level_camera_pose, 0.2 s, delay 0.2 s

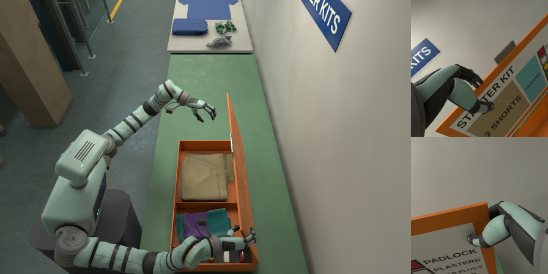R 137 845 349, 53 44 73, 85 -24 -47, 26, tips 13 20 104, 18 58 106, 4 59 105. L 10 777 807, 49 85 -21, -82 52 21, 44, tips 13 -11 104, 18 -68 105, 3 -68 105. Base. Camera 1238, 0 74 67, 100 0 0
R534711337553544573585476453026t500500500i500500500m500500500 L503694452549585479418552521044t500500500i500500500m500500500 B500500500

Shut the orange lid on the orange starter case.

R534711337553544573585476453023t501503500 L512686442553582481417555507044
